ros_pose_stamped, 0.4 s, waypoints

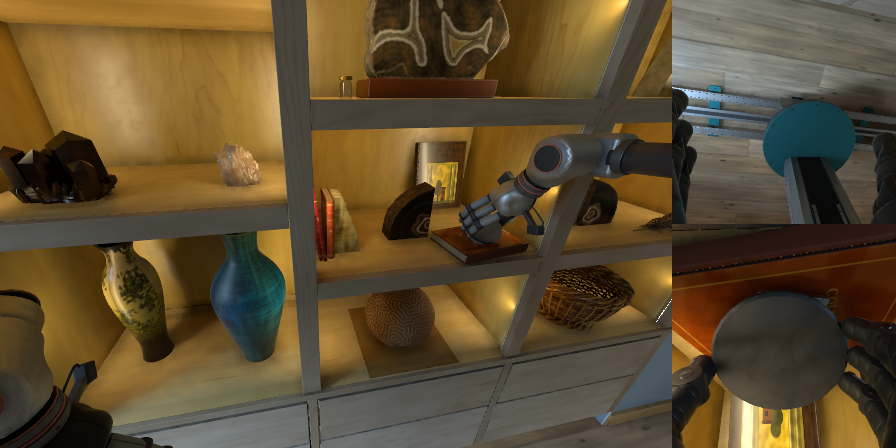R 630 -551 995, 56 -2 -83, 3 100 0, 94, tips 0 -59 145, 23 48 146, 0 53 146, -23 48 146. L 384 213 837, 5 -9 -99, 1 -100 9, 126, tips 0 76 145, 23 -74 147, 0 -74 147, -23 -74 147. Base. Camera 139 -25 1290, 87 -24 -43, -27 -96 0
right_pose: {position: {x: 0.6301, y: -0.5512, z: 0.9950}, orientation: {x: 0.015, y: 0.956, z: -0.006, w: 0.294}}
right_gripper: {position: 0.0944}
right_thumb: {thumb_x: 0.0000, thumb_y: -0.0590, thumb_z: 0.1447}
right_index: {index_x: 0.0230, index_y: 0.0478, index_z: 0.1464}
right_middle: {middle_x: 0.0000, middle_y: 0.0531, middle_z: 0.1464}
right_ring: {ring_x: -0.0230, ring_y: 0.0479, ring_z: 0.1464}
left_pose: {position: {x: 0.3838, y: 0.2126, z: 0.8366}, orientation: {x: 0.999, y: 0.005, z: 0.025, w: 0.047}}
left_gripper: {position: 0.1261}
left_thumb: {thumb_x: 0.0000, thumb_y: 0.0757, thumb_z: 0.1449}
left_index: {index_x: 0.0230, index_y: -0.0741, index_z: 0.1465}
left_middle: {middle_x: 0.0000, middle_y: -0.0741, middle_z: 0.1465}
left_ring: {ring_x: -0.0230, ring_y: -0.0741, ring_z: 0.1465}
base: {forward: 0.0000, left: 0.0000, turn_left: 0.000}

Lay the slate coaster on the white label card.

right_pose: {position: {x: 0.6298, y: -0.5511, z: 0.9957}, orientation: {x: 0.015, y: 0.956, z: -0.006, w: 0.294}}
right_gripper: {position: 0.1244}
right_thumb: {thumb_x: 0.0000, thumb_y: -0.0738, thumb_z: 0.1459}
right_index: {index_x: 0.0230, index_y: 0.0944, index_z: 0.1356}
right_middle: {middle_x: 0.0000, middle_y: 0.0718, middle_z: 0.1474}
right_ring: {ring_x: -0.0230, ring_y: 0.0945, ring_z: 0.1357}
left_pose: {position: {x: 0.3837, y: 0.2128, z: 0.8366}, orientation: {x: 0.999, y: 0.005, z: 0.025, w: 0.047}}
base: {forward: 0.0000, left: 0.0001, turn_left: 0.000}
